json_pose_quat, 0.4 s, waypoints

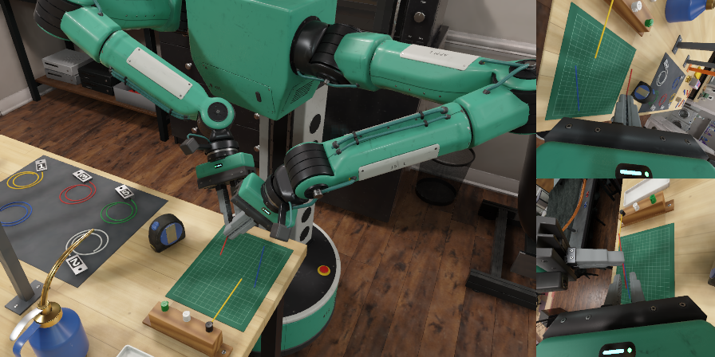R 456 268 99, 43 60 -68, 40 -80 -45, 15. L 491 293 109, 30 -57 -77, 34 -69 64, 1. Camera 930 705 697, -63 -48 -61, -61 79 2
{"right": {"position": [0.456, 0.268, 0.099], "rotation": [0.289, -0.906, -0.132, -0.281], "gripper": 0.015}, "left": {"position": [0.491, 0.293, 0.109], "rotation": [0.329, 0.915, 0.216, 0.084], "gripper": 0.001}}

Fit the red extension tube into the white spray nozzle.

{"right": {"gripper": 0.000}, "left": {"gripper": 0.000}}
